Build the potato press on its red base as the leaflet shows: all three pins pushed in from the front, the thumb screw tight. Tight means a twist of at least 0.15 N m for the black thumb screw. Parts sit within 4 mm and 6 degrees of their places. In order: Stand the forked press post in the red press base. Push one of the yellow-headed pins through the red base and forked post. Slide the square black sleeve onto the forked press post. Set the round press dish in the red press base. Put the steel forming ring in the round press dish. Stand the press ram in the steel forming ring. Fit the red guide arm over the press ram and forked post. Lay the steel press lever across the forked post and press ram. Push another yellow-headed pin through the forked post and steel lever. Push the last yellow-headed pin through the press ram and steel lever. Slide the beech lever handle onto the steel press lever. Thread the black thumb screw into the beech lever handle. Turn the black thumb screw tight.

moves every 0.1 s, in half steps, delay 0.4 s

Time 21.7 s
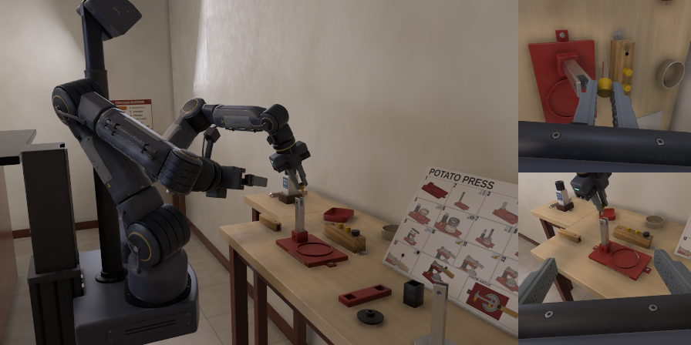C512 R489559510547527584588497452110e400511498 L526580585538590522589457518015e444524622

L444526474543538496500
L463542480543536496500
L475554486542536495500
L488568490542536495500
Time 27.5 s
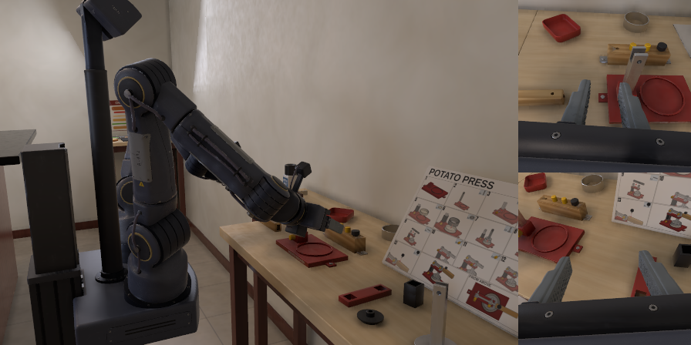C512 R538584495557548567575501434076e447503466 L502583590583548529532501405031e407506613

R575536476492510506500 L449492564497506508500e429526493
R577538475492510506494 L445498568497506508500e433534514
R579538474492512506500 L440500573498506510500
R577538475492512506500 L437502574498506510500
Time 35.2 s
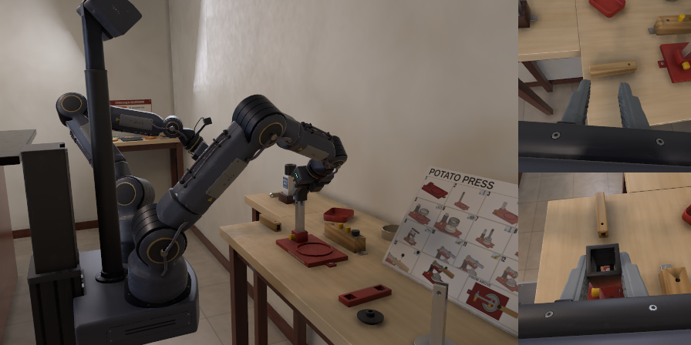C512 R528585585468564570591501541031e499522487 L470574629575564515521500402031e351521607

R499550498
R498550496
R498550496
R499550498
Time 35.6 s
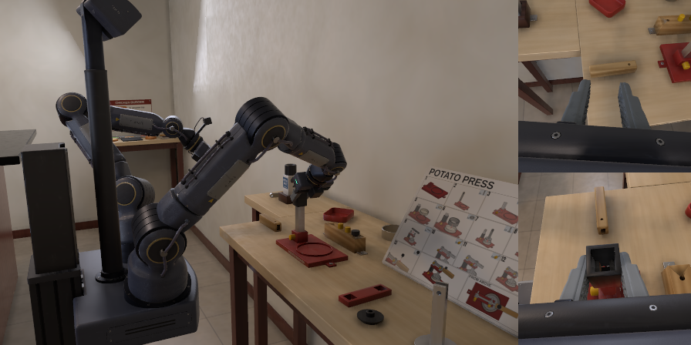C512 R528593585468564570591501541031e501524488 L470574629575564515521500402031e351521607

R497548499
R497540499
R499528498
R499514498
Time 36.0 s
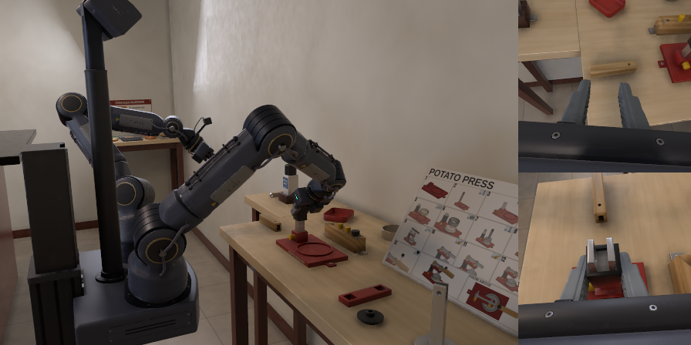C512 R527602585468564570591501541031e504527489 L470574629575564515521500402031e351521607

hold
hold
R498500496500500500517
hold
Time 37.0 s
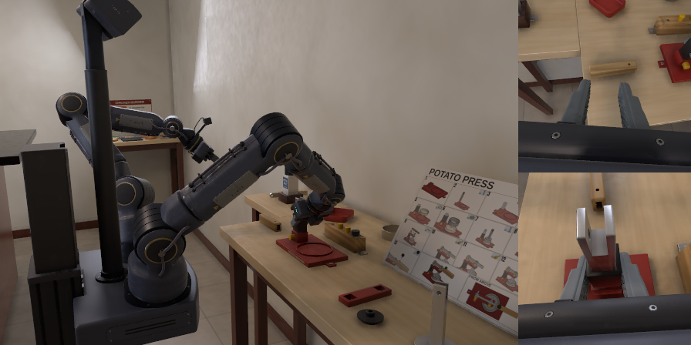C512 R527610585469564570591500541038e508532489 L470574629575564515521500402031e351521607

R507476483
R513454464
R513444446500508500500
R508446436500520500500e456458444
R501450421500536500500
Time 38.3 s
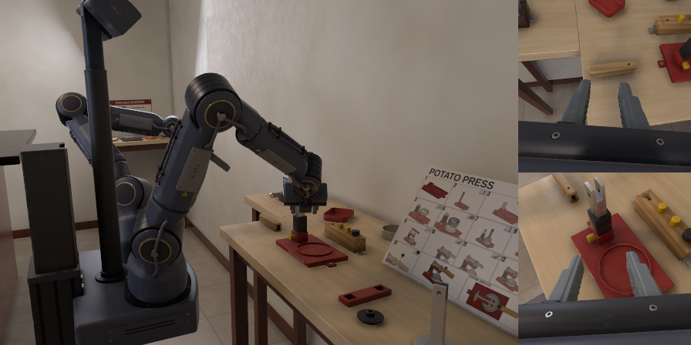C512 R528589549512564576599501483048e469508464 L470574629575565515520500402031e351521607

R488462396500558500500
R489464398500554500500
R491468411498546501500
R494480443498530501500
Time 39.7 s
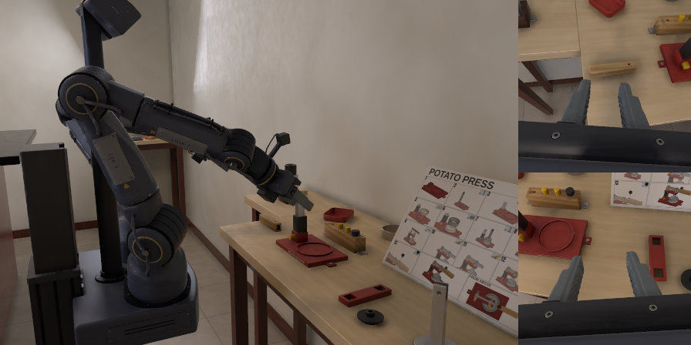C512 R524574508562565545559500419048e417505470 L470574629575564515521500402031e351521607

B502497500
B508488500
B516475501
B523463501
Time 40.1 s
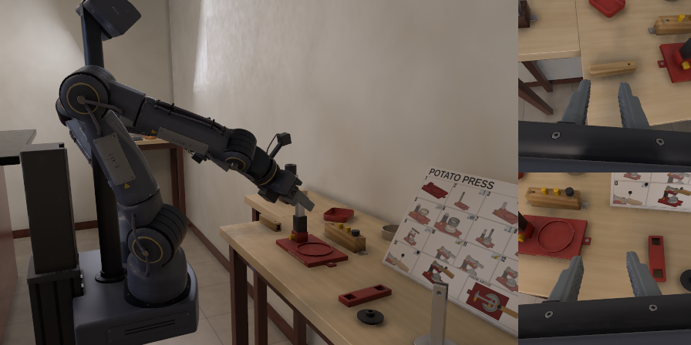C512 R524574508562565545559500419048e417505470 L470574629575564515521500402031e351521607

B527456501
B530452501
B530452501
B527457501
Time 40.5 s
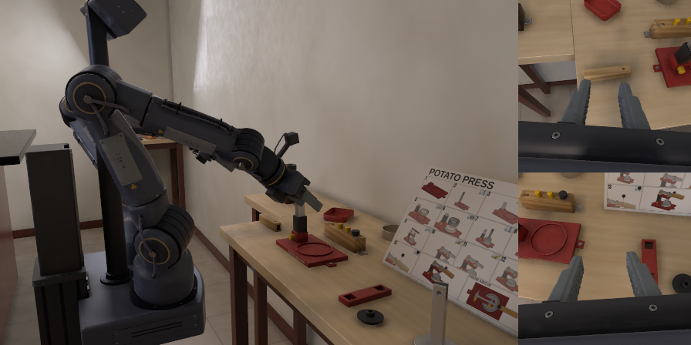C512 R531574504562564545559499419048e422505467 L477574625575564515521499402031e356521603

B522464501
B516474501
B507488500
hold
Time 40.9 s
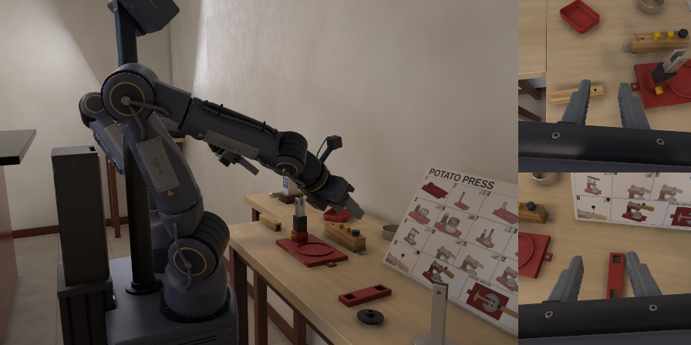C512 R552574490562565545559500419048e442505454 L497574611575565516521500402031e375521590

hold
hold
hold
hold
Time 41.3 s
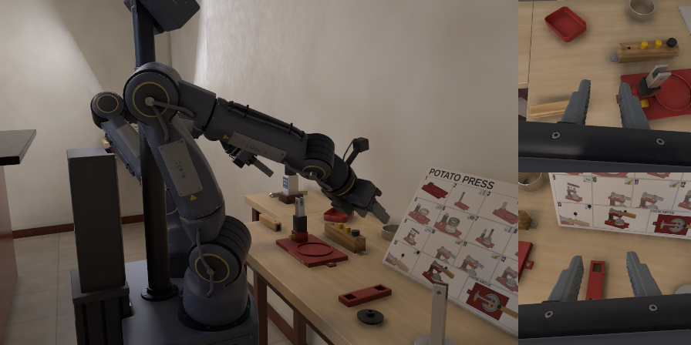C512 R560574484562565545559500419048e453505446 L506574605575565516521500402031e386521582

hold
hold
R531512473500506500506
R565524447500512500512
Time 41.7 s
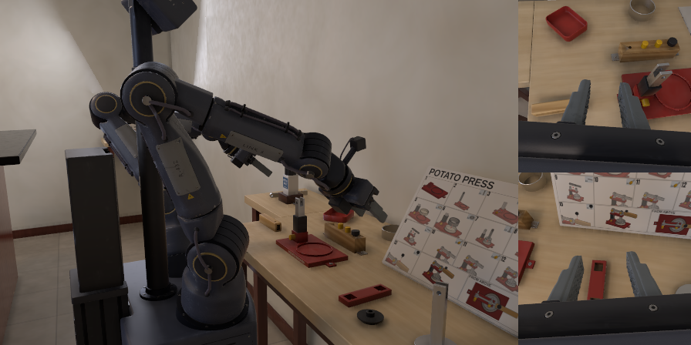C512 R560574484562565545559500419048e453505446 L505574605575564516521500402031e386521582

R581532435500514500500
R580530433500514500518
R579530434500514500500
R579530434499514498514
R579530434499514498500
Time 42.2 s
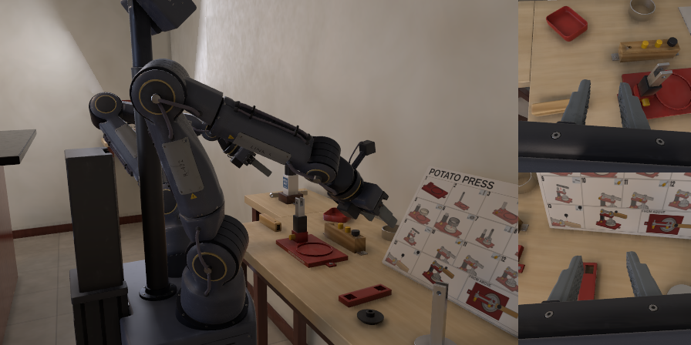C512 R569577477564565542555500416048e465503443 L505574605575564516521500402031e386521582

R577528435500514500506
R576528437500514500500
R577528435499516498506
R579530434499516498500
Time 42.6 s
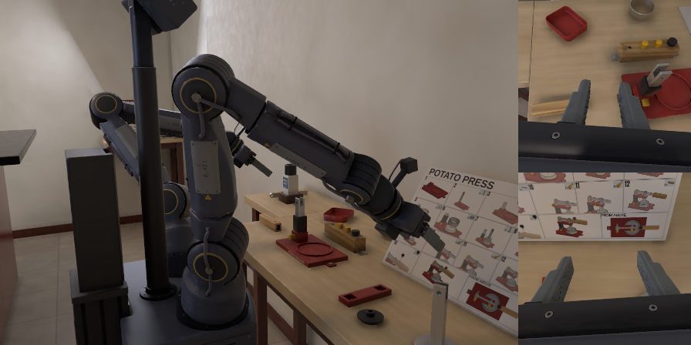C512 R586584463568565535546500411073e483504439 L505574605575564516521500402031e386521582

R577528435500514500507
R579528434500514500500
R579528434499516498506
R578526436501516497500
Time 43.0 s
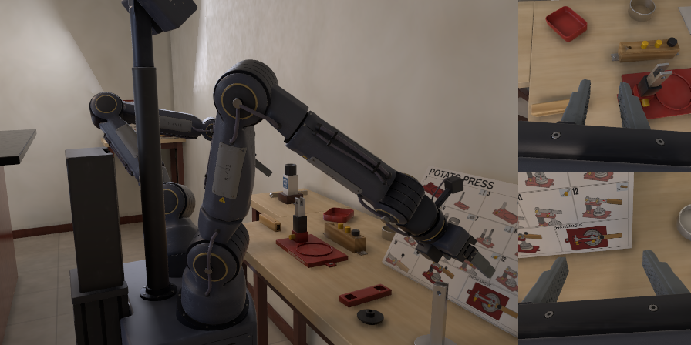C512 R603591449571565528536500407085e500508437 L505574605575564516521500402031e386521582

R577526435501514497506
R575526435500514500500
R575526435500514500506
R573524441499514498500
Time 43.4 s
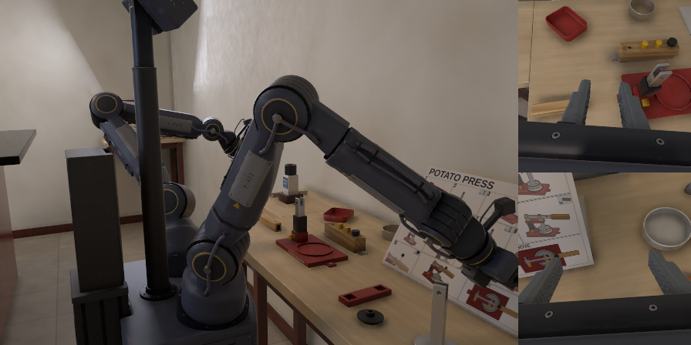C512 R620597435574565520526500404098e516515434 L506574605575564516521500402031e386521582

R565524443499514498500
R541512466
R513502489
R499494498
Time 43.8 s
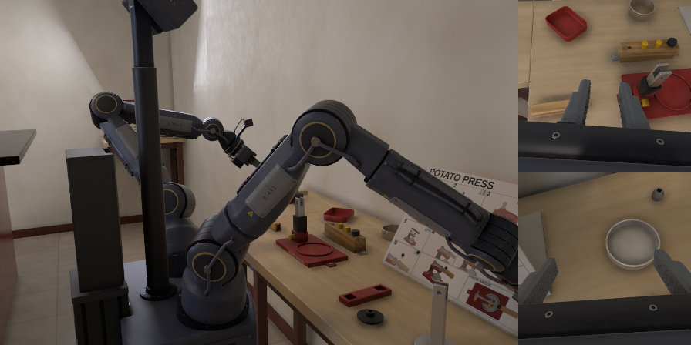C512 R635603422575565514518500402110e528524434 L506574605575564516521500402031e386521582

hold
R500502500
R510524502
R521546501
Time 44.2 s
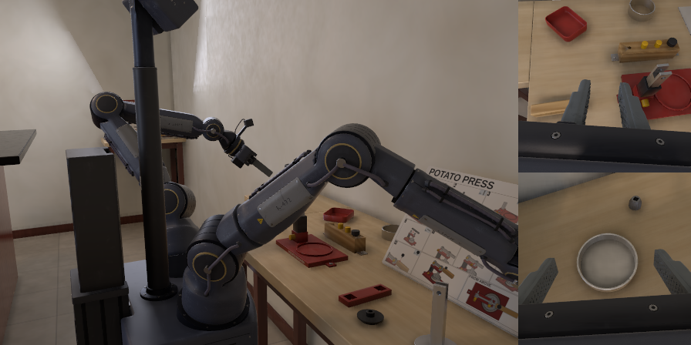C512 R645607415576565509512500401110e536532434 L506574605575564516521500402031e386521582

R528556502502502499500
R529554504
R524544504
R520530504499500498500
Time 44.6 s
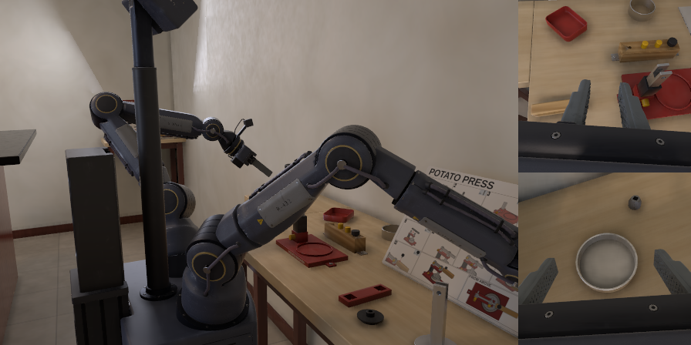C512 R646610415576565509512500401110e539536433 L506574605575564516521500402031e386521582

R510512502
hold
hold
R496498502500500500460
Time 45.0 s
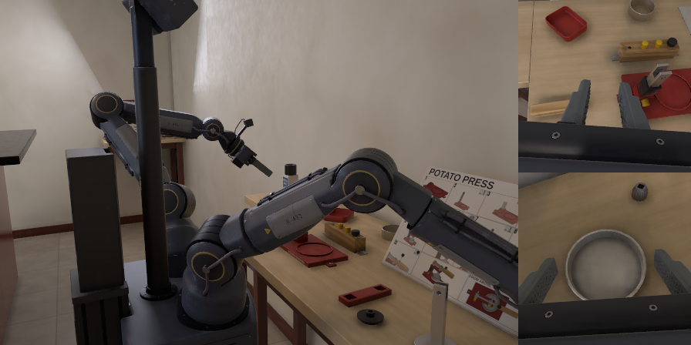C512 R652621415576564509511501401110e544543433 L506574605575565516521500402031e386521582

R498498501500500500460
R498498501500500500460
hold
R497496499500500500460
R497496499500500500460
R498496501500500500490
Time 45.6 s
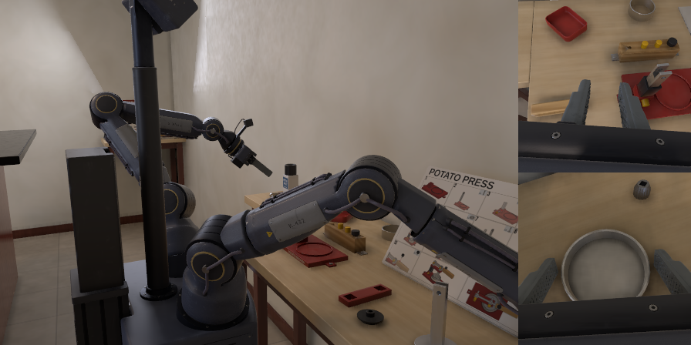C512 R654623415576564509511500401110e545545433 L506574605575565516521500402031e386521582

R498496501500500500490
R498496501499500498490
hold
hold
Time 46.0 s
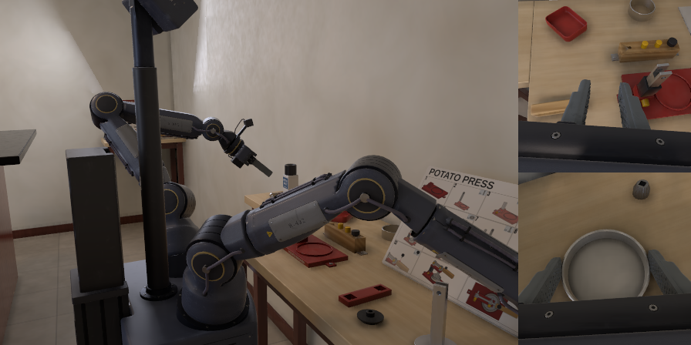C512 R653623415576564509511500401097e545545433 L506574605575565516521500402031e386521582

hold
hold
hold
hold
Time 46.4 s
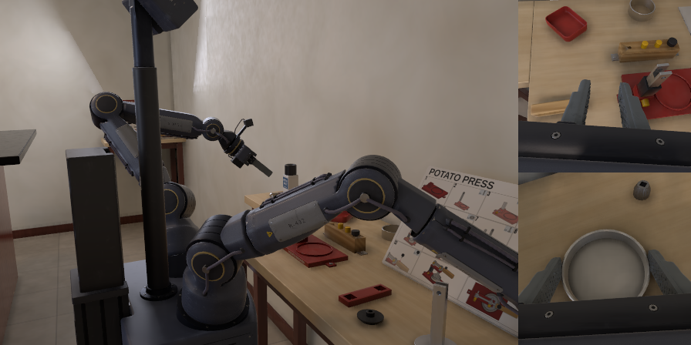C512 R654623415576564508511500401097e545545433 L506574605575564516521500402031e386521582

R496496500
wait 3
R493468504500498500500
R486436507500496500500
R463416516500488500500
R442416527500480500500
R432412534500476500500
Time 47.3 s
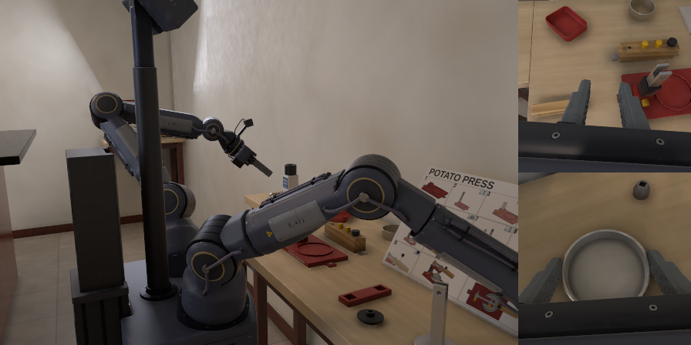C512 R653622415576564509511500401097e544543433 L506574605575565516521500402031e386521582

R431418541501474502500
R427426555500474500500
R421438566500472500500
R422458577500472500500
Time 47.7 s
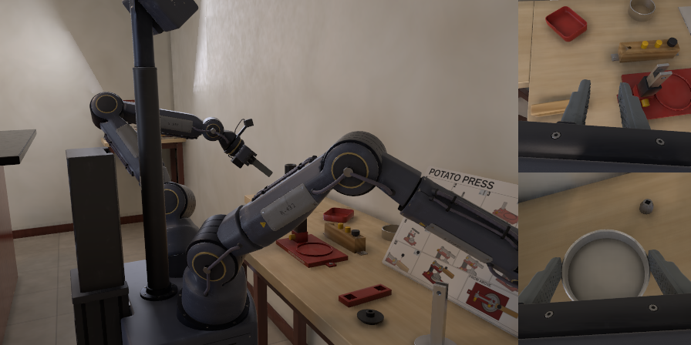C512 R646607419576564515520500402097e537533433 L506574605575565516521500402031e386521582

R424474585500472500500
R425488591501474502500
R426496593501474502500
R428498597502474499500
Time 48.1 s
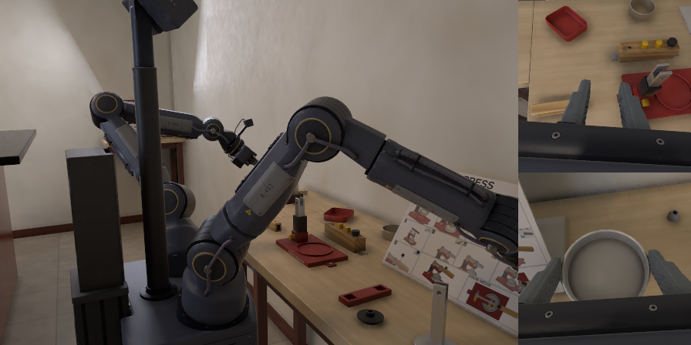C512 R629591431571564530540499408097e519517435 L506574605575565516521500402031e386521582

R427498595502474499500
R426500593500474500500
R427500595500476500500
R427500595500476500500
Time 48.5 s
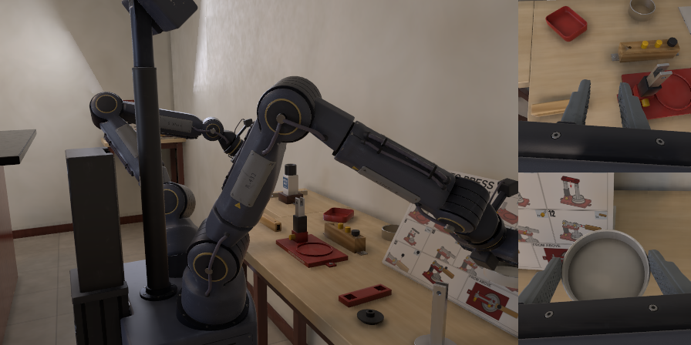C512 R615588448564564542555500416097e511512436 L506574605575565516521500402031e386521582

R426498593500476500500
R424498594501474502500
R425498591501474502500
R427500590500474500500
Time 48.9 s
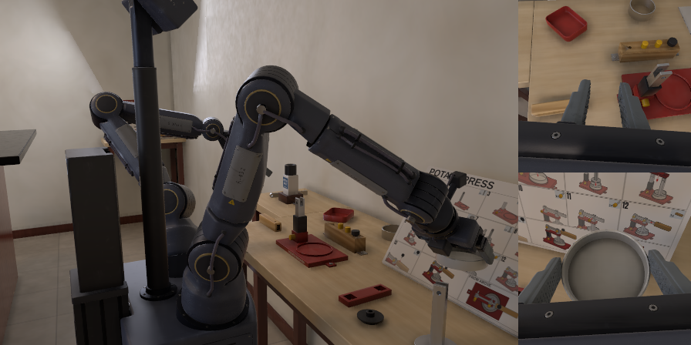C512 R600589469556564553569499427097e502508438 L506574605575565516521500402031e386521582

R429500590500476500500
R429500590500476500500
R430502589500476500500
R430506593500474500500
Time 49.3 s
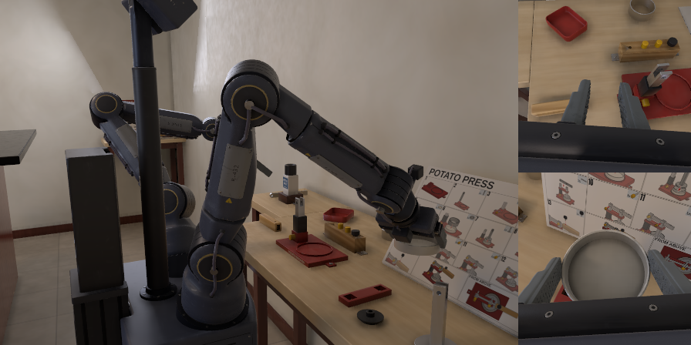C512 R582589491544564563582500443097e494505439 L505574605575564516521500402031e386521582

R433512594502474499500
R436520595502476499500
R438528594500476500500
R443532591500476500500e572518522
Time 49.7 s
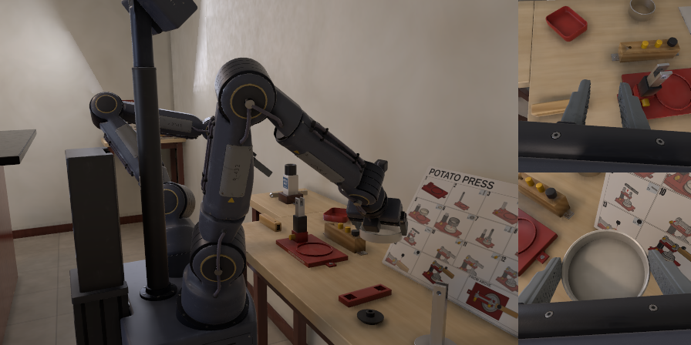C512 R567589511532564570591499459097e494505439 L505574605575564516521500402031e386521582

R448538593501474502500e585526527
R452542591501476502500
R453546593502476499500
R455546590502476499500
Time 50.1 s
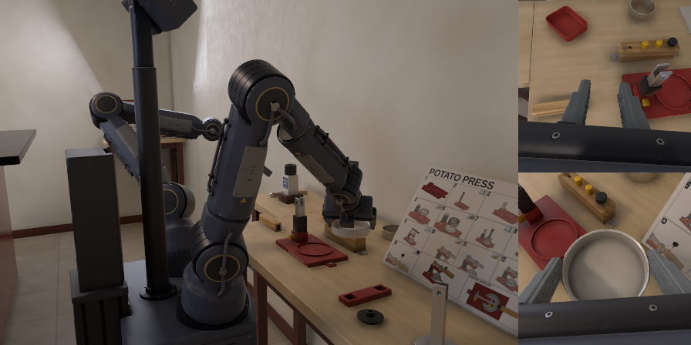C512 R555594529520564574597499474097e502506442 L505574605575564516521500402031e386521582

R458548586500476500500
R469550563500482500500
R480550537502490499500
R491530513
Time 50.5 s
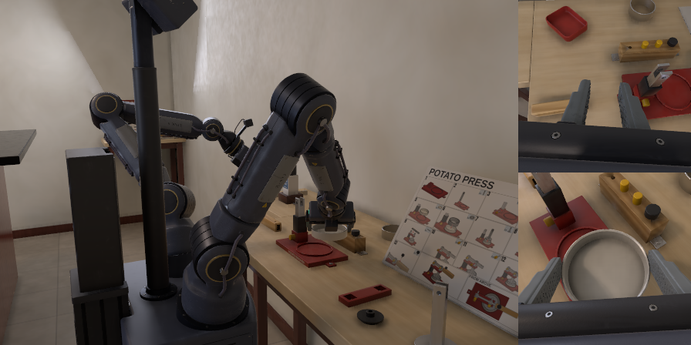C512 R544603550506564577600499492097e521513450 L505574605575564516521500402031e386521582

hold
hold
R499498498
hold
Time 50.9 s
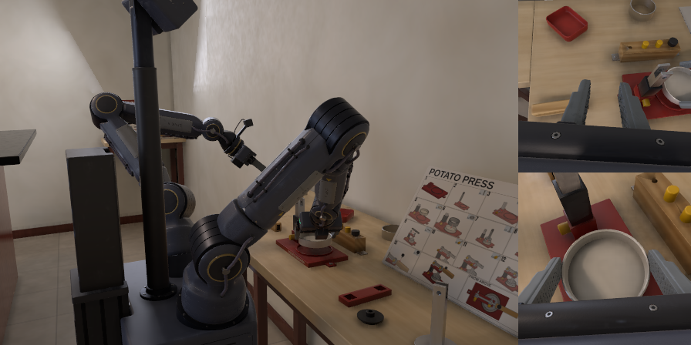C512 R537614564496564577600499506097e538525460 L505574606575564516521500402031e386521582

hold
R501500497
hold
hold
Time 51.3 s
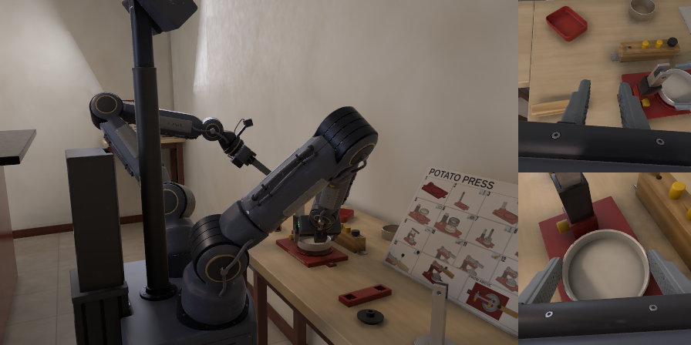C512 R537616565496564577600499506097e540528460 L506574605575564516521500402031e386521582

R499500498
hold
hold
R497504495498500501500
R496512493
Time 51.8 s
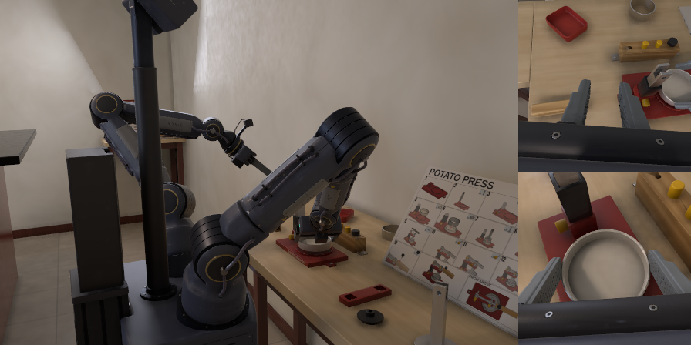C512 R538616565496564577600499506097e540528460 L506574605575564516521500402031e386521582

R496516496
R498514496
R499506498
hold
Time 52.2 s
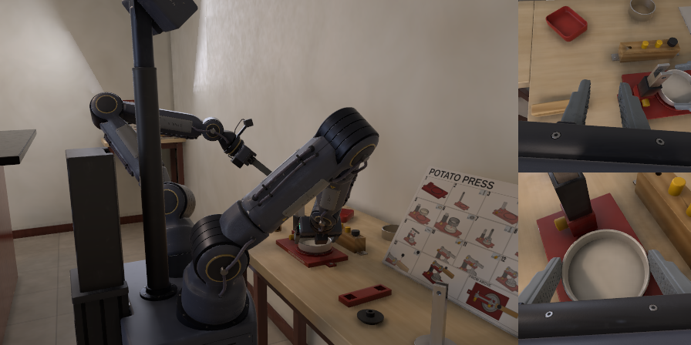C512 R537617564495564576600500506097e541529460 L505574605575564516521500402031e386521582

hold
R499502498500500500512
hold
hold
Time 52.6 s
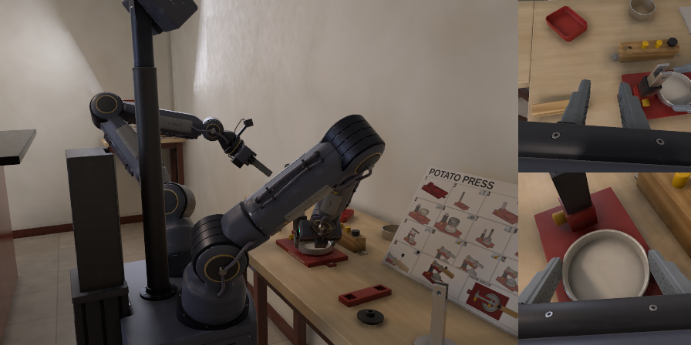C512 R537619564495564577600500506097e543531459 L506574605575564516521500402031e386521582

hold
hold
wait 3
R499476480 L539510494500494500508
R500456460 L580522489500490500517
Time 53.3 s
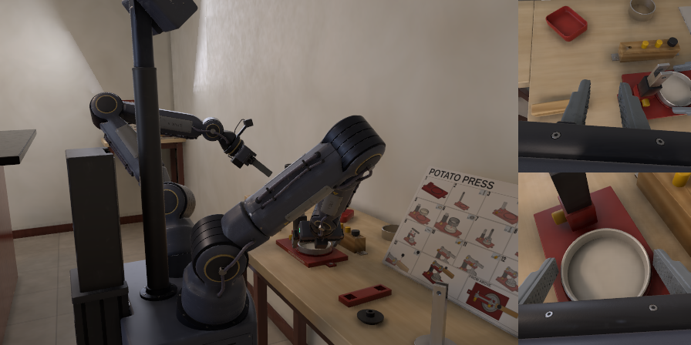C512 R537620564495564577600500506109e543532459 L506574605575564516521500402031e386521582

R506448445500504500500 L595528484502488499500
R511446441500510500500 L593528485502488499526
R513448433500518500500 L590530484500488500500
R519456426500526500500 L587526486499488498523
R525458420500532500500 L589524485499488498500
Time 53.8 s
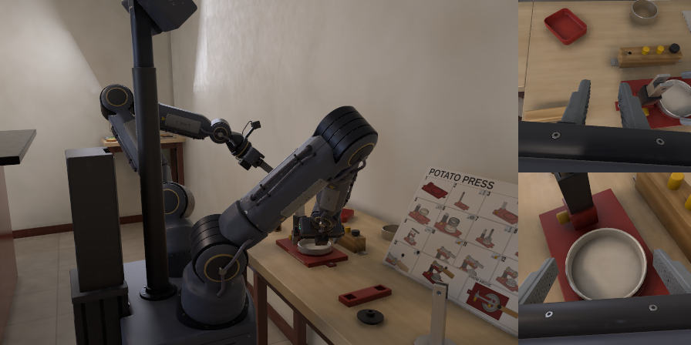C512 R537615560495564577600500506109e538526457 L514576605574565519525500403031e398513582

R527456415500536500500 L595526484501488497508
R525454411500536500500 L599526484501488497500
R527454411498536501500 L600526485501488497509
R528454410498538501500 L598526486502486499500
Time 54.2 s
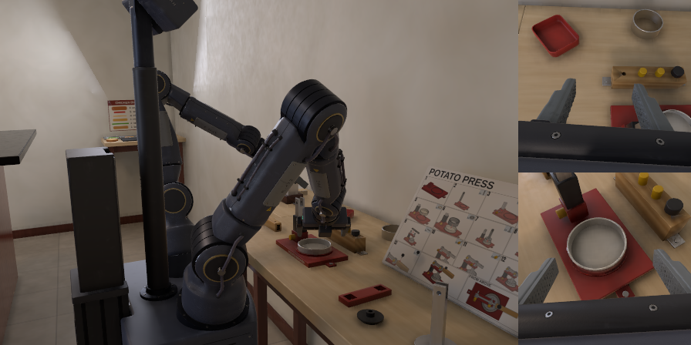C512 R541605546505564577600500493109e520514446 L534583602572565525533500406067e424505583

R528454410500538500500 L598528486502486499509
R528454408499538498500 L600528485501488497500
R526456409500536500500 L597526485499488498509
R527454406500536500500 L598526486500486500500
